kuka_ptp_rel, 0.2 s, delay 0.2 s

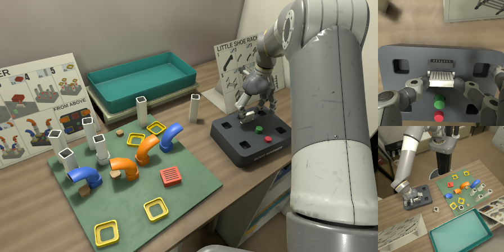R joints -8 50 -9 73 -11 67 31, 734 28 115, 1 0 -100, 62 -78 1, 40, tips 0 -32 176, 30 94 176, 0 31 178, -30 94 177. Torso joints 843. Camera -29 191 706, 73 6 -69, 16 -98 8

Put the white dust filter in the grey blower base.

PTP_REL {A1 0.03, A2 0.31, A3 0.05, A4 0.25, A5 0.25, A6 -0.67, A7 0.17}
GRIP(25.5)
